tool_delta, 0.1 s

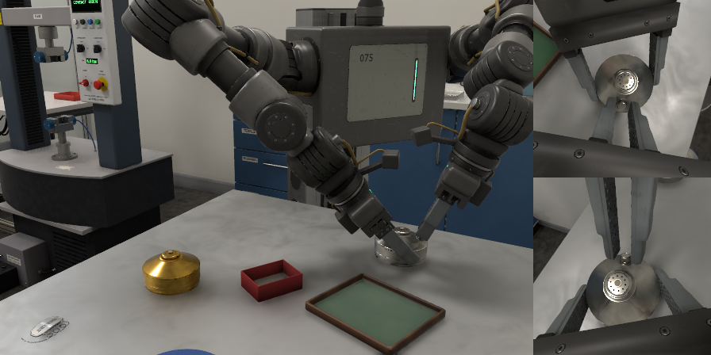R 218 353 751, 69 73 4, 5 0 -100, 84. L 254 320 738, -39 91 14, 40 3 92, 18. Base. Camera 374, 0 30 95, 100 1 0

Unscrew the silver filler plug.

R500500500500500500490 L500500500500500562500 B500500500
